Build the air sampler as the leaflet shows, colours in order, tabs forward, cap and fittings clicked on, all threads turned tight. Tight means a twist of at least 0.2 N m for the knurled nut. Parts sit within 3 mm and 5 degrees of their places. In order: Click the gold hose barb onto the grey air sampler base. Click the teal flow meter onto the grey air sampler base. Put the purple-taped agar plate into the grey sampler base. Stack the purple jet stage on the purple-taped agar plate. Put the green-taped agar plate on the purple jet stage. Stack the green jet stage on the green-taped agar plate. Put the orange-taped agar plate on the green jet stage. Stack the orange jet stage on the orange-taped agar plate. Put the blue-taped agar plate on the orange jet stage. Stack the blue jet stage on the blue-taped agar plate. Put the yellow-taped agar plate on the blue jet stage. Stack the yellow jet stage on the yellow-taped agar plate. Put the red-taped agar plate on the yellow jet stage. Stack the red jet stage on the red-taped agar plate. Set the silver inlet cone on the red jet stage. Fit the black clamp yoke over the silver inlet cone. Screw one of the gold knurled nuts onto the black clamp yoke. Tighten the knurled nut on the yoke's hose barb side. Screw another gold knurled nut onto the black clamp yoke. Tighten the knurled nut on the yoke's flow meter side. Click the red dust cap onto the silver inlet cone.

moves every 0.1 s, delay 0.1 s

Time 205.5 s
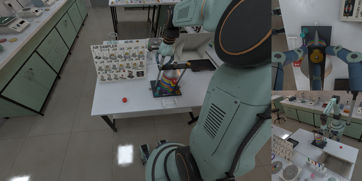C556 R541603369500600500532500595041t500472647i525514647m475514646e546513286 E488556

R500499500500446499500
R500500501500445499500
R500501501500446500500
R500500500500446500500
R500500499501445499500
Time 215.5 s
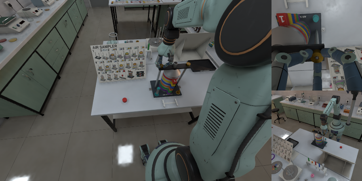C556 R541604369500600500414500551020t500483646i516508646m486510646e546513286 E488556

R500499500500530500500i473488483m522481483
R500499500500530500500
R500499500500530501500
R500499500500530501500i473489483m521480483
R500499500500529500500
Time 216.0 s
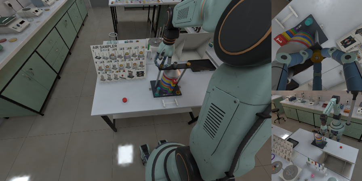C556 R541604369500600500455500589020t500483646i517508646m486510646e546514286 E488556

R499499500500526500500
R499499500500523500500
R500499500500519500500
R500499500500516500500
R499499500500515500500
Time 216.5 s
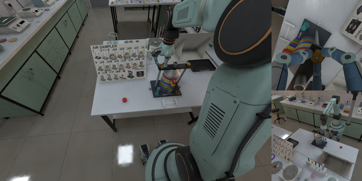C556 R541604369500600500496500600020t500483646i517507646m485509646e546514286 E488556

R499499500500515500500i472491483m520480484
R499499500500515501500
R499499500501516501500
R499499501501516500500
R499499501500515500500i471491483m522485485
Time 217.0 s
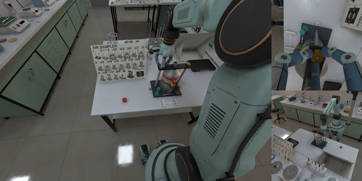C556 R541604369500600500525500597019t500483646i517508646m484505645e546513286 E488556

R499499501500515500500
R500499501500515500500
R500499501500515500500t501519489m522487485
R499499501500515500500
R499499501500515500500
